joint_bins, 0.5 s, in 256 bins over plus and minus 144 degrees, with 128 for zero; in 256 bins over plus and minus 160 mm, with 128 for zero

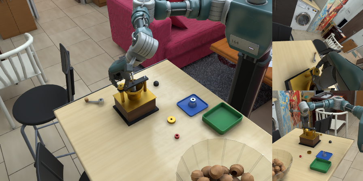R joints 97 35 -91 87 61 -108 108, 623 -190 169, -1 0 -100, 47 -88 0, 10, tips 15 30 124, 16 65 125, 6 43 73, -10 40 66, -21 39 59. Torso joints 679. Camera 1013 424 796, -45 -59 -67, -76 65 -7

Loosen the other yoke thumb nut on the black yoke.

128 136 128 136 126 143 107 0 128 136 125 129 121 125 129 128 124 128 128 125 128 128 124 128
